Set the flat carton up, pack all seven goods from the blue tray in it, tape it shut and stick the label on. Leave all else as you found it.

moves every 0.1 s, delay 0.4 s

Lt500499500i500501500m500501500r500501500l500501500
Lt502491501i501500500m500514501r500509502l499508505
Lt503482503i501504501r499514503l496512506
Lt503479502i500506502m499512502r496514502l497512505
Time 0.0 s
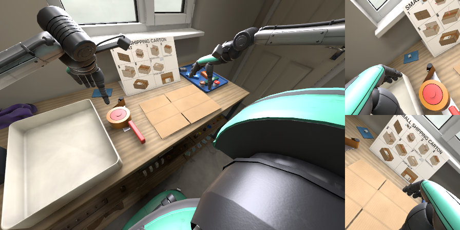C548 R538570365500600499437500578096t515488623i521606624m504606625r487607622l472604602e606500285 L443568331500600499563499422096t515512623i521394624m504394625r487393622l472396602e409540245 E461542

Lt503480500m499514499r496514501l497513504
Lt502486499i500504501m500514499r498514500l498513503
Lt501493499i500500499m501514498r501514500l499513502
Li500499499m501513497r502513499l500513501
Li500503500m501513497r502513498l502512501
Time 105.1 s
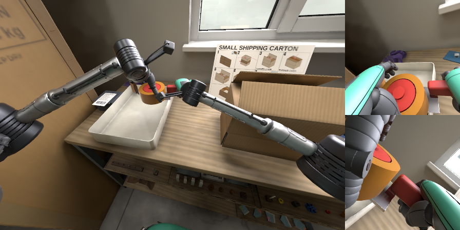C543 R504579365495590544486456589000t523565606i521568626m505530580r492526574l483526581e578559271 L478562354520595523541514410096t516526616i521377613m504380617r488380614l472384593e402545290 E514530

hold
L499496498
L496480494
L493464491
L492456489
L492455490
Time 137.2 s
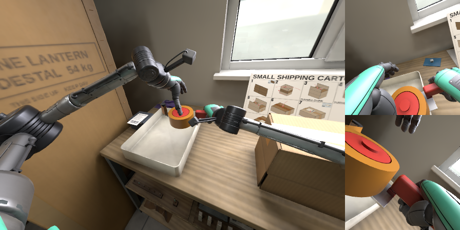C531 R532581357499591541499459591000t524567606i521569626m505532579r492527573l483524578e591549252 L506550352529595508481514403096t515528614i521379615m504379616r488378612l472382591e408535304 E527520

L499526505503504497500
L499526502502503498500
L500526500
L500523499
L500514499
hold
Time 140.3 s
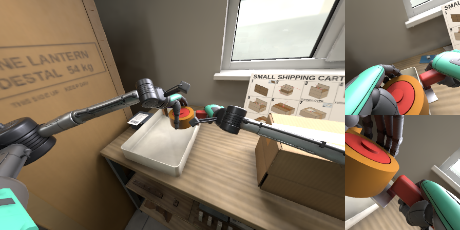C531 R532581357500591541499459591000t524566606i521569626m505532579r491527573l483524578e591549252 L506567354533594511476520405096t498524615i522399622m504399623r487402620l469413609e402541300 E527520

Rt499499500i500502500m500503501r499502501l500501501
R499499499t496485509i500506500m500507515r498512521l499514515
Rt494465514i500511499m501524533r497536540l495539528
Rt492451514i500514499m501531534r497546539l498550526 L500498499
Rt493458508i500508500m500531524r498537522l495542514
Rt496478502i500502500m499521510r500516505l497521503
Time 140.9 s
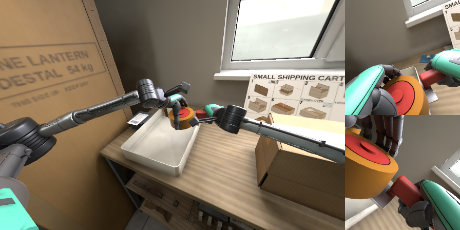C531 R532581357500591541498459591000t524562608i521572626m504534581r491528576l479525581e591548252 L506567354533594511476519405096t499524615i522400622m504399623r487402621l468413609e402541300 E527520

Rt499494500m499519506r500511502l498510499
Rm500513504r500509502l499506499
Rl499505499
Rt500499500m500503501
Rr500501500
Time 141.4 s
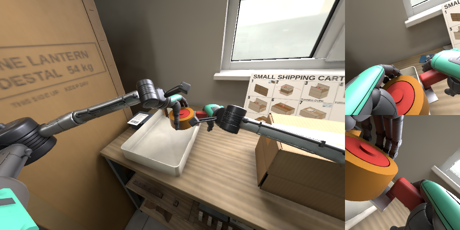C531 R532581357500591541499459591054t515509624i521585625m504572622r488575619l474580610e591549252 L506568354533594510476519405096t499524615i522400622m504399623r487402621l469413609e402541300 E527520

Rm500501500r500501500l500501500
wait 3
R500496498
R500480491e507489496
R501461483e511480494
R501452480e511477493
R500451481500500500500e508477494
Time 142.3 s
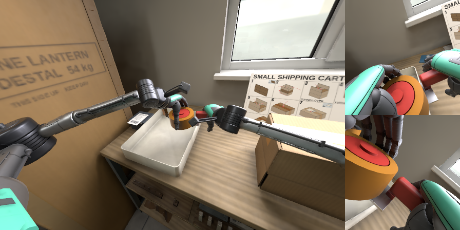C531 R532581357500591541499459591060t515509624i521584625m504584625r488585622l473587609e591549252 L506567354533594510476519405096t499524615i522400622m504399623r487402621l469413609e402541300 E527520

R500450484e505476496
R500450487e503476497
R500450487e502477497
R500452488e500477497
R500470492
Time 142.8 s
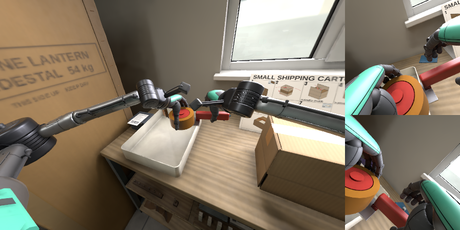C531 R533560349500591542499458591060t515509624i521584625m504584625r488585622l473587609e595540249 L506568354533594510476519405096t499524615i522400622m504399623r487402621l469413609e402541301 E527520

R500489497
hold
hold
L505500499501508500500
L510502498501515500500
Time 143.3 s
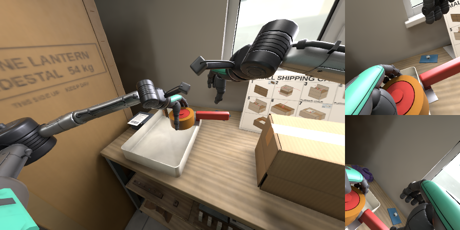C531 R533539344500591542499458591060t515509624i521584625m504584625r488585622l473587609e596529248 L506568354533594510476519405096t499524615i522400622m504399623r487402621l469413609e402541301 E527520

L514505498501520501500
L516506498501522501500
L516506498500523501500
L516505497500523501500e509500507
L516505497501523501500e511500508
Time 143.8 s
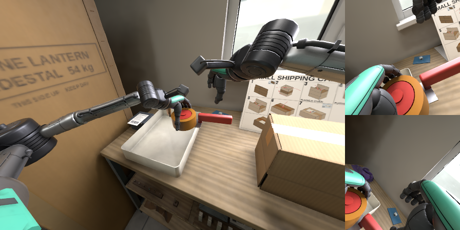C531 R533539344500591541499459591060t515509624i521584625m504584625r488585622l473587609e596529248 L509569354534594506462520410096t499524615i522400622m504399623r487402621l469413609e402541301 E527520

L517505498501523500500
L517506498501523500500
L517506498501523501500
L517506498501523501500
L517506497501524501500
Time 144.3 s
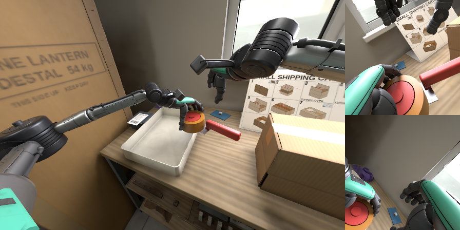C531 R533539344500591541499459591060t515509624i521584625m504584625r488585622l473587609e596529248 L518573352531595492427519434096t499524615i522400622m504399623r487402621l469413609e407542304 E527520

L517506497501524501500
L517506497501523501500
L517506498501523501500
L517506498501523501500
L518506497501523501500
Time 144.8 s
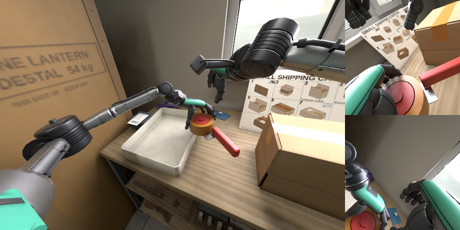C531 R533539344500591541499459591060t515509624i521584625m504584625r488585622l473587609e596528248 L527577350524595480406518472096t499524615i522400622m504399623r487402621l469413609e420547310 E527520

L517506497501522501500e546495505
L516505497501521501500
L513506497501518501500
L508512498501510501500
L502519500
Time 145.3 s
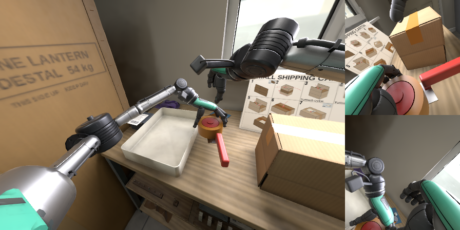C531 R533539344500591541499459591060t515509624i521584625m504584625r488585622l473587609e596528248 L537582349511596472403516519096t499524615i522400622m504399623r487402621l469413609e446549315 E527520

L499522500
L499521500500500500500
L500517500
L500514499
L500510499
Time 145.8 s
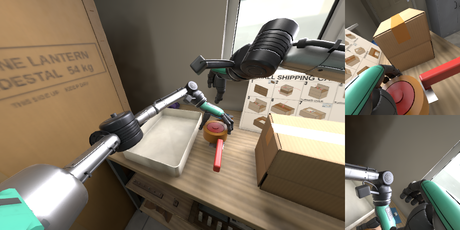C531 R533539344500591541499459591060t515509624i521584625m504584625r488585622l473587609e596528248 L540590348505596472408515535096t498524615i522400622m504399623r487402621l469413609e458549315 E527520

L500509500
L500508500
L500507499
L499503500
L499500500
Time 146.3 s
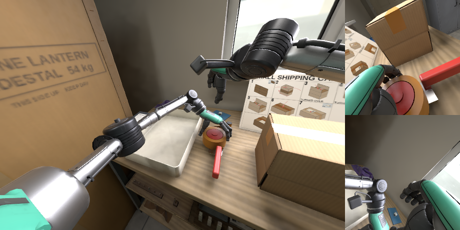C531 R533539344500591541499459591060t515509624i521584625m504584625r488585622l473587609e596529248 L540599348505596472408515535096t498524615i522400622m504399623r487402621l469413609e460554313 E527520

hold
hold
hold
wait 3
Lt498492503i499505501m500505500r501505501l502505501
Lt501500500i500500501m500501500r500501500l500501500
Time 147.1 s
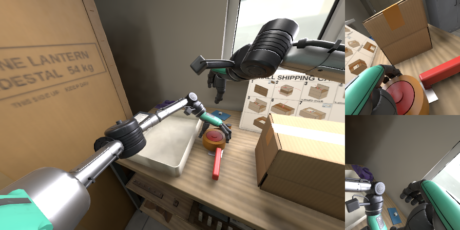C531 R533539344500591541499459591060t515509624i521584625m504584625r488585622l473587609e596529248 L540601348505596472408515535096t498524615i522400622m504399623r487402621l469413609e460555313 E527520

Lt500501499i500499500m500499500r500499500l500499500
Lt499502498i500499500m500499500r500499500l500498500
Lt497503498i500499500m500498500r500498500l500496500
L500496499t497502498i500499500m500498500r500498500
L500482499t504505497i499493500m500490498r501491499l502493497
L500466500t514509494i499484494m500485495r501484495l503486493e495484504
L500459499t512507495i499483491m500486493r501482491l501479488e496480505
L500461499t512503498i499491493m500491494r500488493l501480486
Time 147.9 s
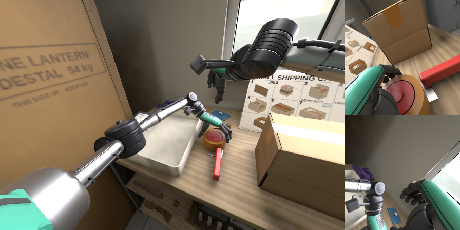C531 R533539344500591541499459591060t515509624i521584625m504584625r488585622l473587609e596529248 L540601348505596472408515535096t499526614i523396622m504396623r487399621l468410609e460555313 E527520

L500476500t509499502m500497497l502488490
L500492500t506496503
Lt499495503l501498498
Lt498495503i500500501
R503499498501499500500 L499499500500500499500t499498501i500502502m500502502r500503502l500502502
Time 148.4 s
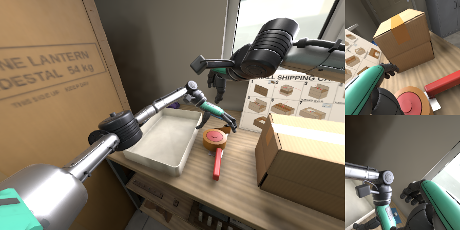C531 R533539344500591541499459591060t515509624i521584625m504584625r488585622l473587609e596529248 L540586348505596472408515535096t511535609i521379615m504380616r487380613l470388597e458548315 E527520

R520500490503493499500 L493497502502501495500t500494504i500508506m500507506r500509506l500508507
R540502481506485498500 L486495504504501490500t500489507i500513508m500511508r500512508l500511509
R554503474508480498500e545517441 L482494505505502486500t500489506i500514508m500512507r500512507l500511508
R558504472508479498500 L481494505505502485500t500492504i500514506m500513504r500513504l501509506
R556503473508479497500 L481494506505502486500t500495503i500513503m500513502r500513501l501510506
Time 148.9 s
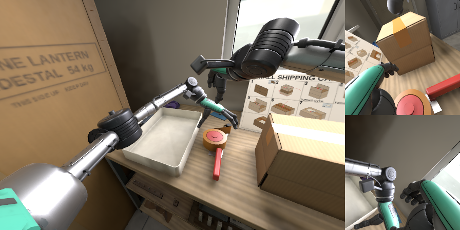C531 R533539344500591542498458591060t515509624i521584625m504584625r488585622l473587609e597529247 L540583348505596472408516535096t515528613i521379615m504379616r487379613l471382592e458547315 E527520

R552503476508480497500 L482495506504502487500t500495503i500510501m500511501r500512500
R551502477508481498500 L483495506504502487500t500493503i500509500m500511500r500512500l500507503
R551503478507482498500e506526469 L484496505504502487500t500489502i500511500m500512500r500512500l500508503
R552503477507481498500e501534481 L483495505505502487500t500488502i500510500m500511500r500505500l500507503
R556504475507479498500 L482496506505503486500t500490500i500505500m500505500r500505500l500507502e482506495
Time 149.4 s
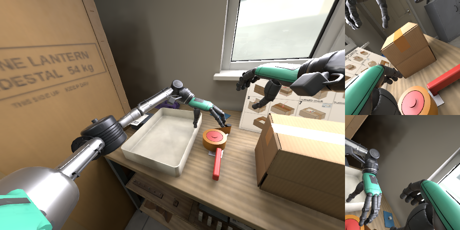C531 R559541332488585551467448579060t515509624i521584625m504584625r488585622l473587609e616537220 L532581352527594480415533540096t515516621i521400625m504398625r487399622l472398604e443553315 E527520

R559503474509478498500 L481495506505503485500t500489500i500503500m500503500
R560503473509477498500 L480495506505502485500t500490500
R559504473508477498500 L481496506505502485500t500496501i500504500m500503500
R555503476508479498500 L482496506504503486500t500501500i500501500m500501500
R544503481506482498500 L485497505503502489500t500501500
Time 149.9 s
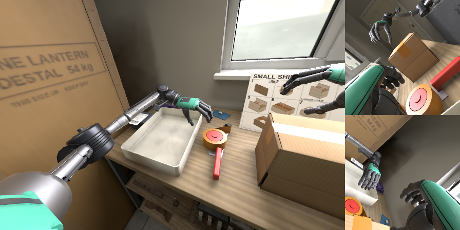C531 R586541319472578556441440554060t515509624i521584625m504584625r488585622l473587609e619549204 L523578355549586487427549547072t515501625i521414625m504414625r487413621l472411609e432557312 E527520

R523502489503489499500 L492498503502501494500t501489500i500504500m500502500
R506500496 Lt501478498i500510499m500505499
Lt500502499i500498500m500499500
Lt499503499i500498500m500501500r500504500l500502500
Lt499510500i500493500m500497500r500499500l501500500
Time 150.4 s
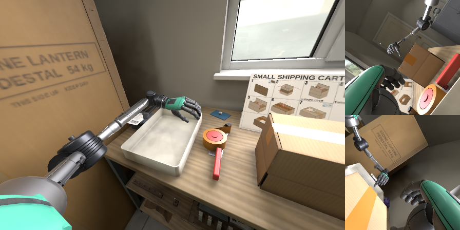C531 R616542306452569555425436516060t515509624i521584625m504584625r488585622l473587609e616551214 L514574358571570491444563555063t515494625i521417625m504416625r487415622l472413609e426562309 E527520

R500500500 Lm500498500r500499500l500499500
L501500500l500499500
R499500500
hold
hold
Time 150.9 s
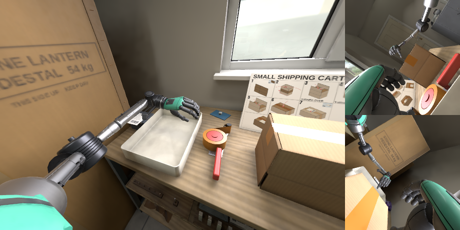C531 R616542305452569554425436515060t515509624i521584625m504584625r488585622l473587609e616551215 L514574358571570491445563555058t515490624i521417625m504417625r487416622l473413609e426562309 E527520

hold
B499496500
B496487500
B492475500
B489465499
B487457499
